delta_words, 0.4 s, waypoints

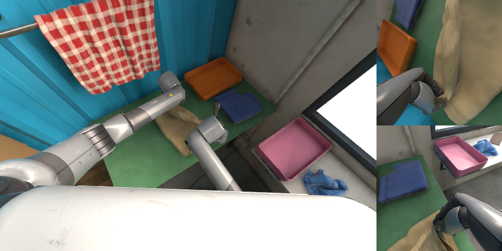R 108 665 329, -34 79 51, 85 49 -20, 0, tips 14 43 123, 24 47 124, 6 50 126, -13 48 120. L -128 691 498, -66 75 8, -70 -57 -44, 0, tips 16 -34 125, 24 -50 125, 6 -50 126, -13 -48 120. Base. Head 2 62. Camera 741, 0 88 47, 100 0 0

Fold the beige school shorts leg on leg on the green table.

R right 11 down 23 away 7 cw 4 tipleft 3t507532483i499482491m500488493r500500500 L right 6 down 8 away 7 tipaway 0 close 1t505463483i498520490m500512493r500499500 B500500500 E499499
